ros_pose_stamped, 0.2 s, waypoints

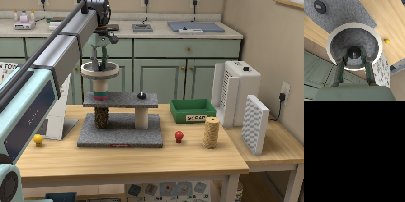R 800 -208 1019, 0 0 -100, -67 74 0, 34. Base. Camera -460 -279 1405, 91 -10 -39, -10 -99 3
pose: {position: {x: 0.8000, y: -0.2077, z: 1.0189}, orientation: {x: -0.360, y: 0.933, z: -0.001, w: 0.000}}
gripper: {position: 0.0342}
base: {forward: 0.0000, left: 0.0000, turn_left: 0.000}

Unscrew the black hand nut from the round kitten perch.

pose: {position: {x: 0.8001, y: -0.2079, z: 1.0187}, orientation: {x: -0.617, y: 0.787, z: -0.001, w: 0.001}}
gripper: {position: 0.0000}
base: {forward: 0.0000, left: 0.0002, turn_left: 0.000}
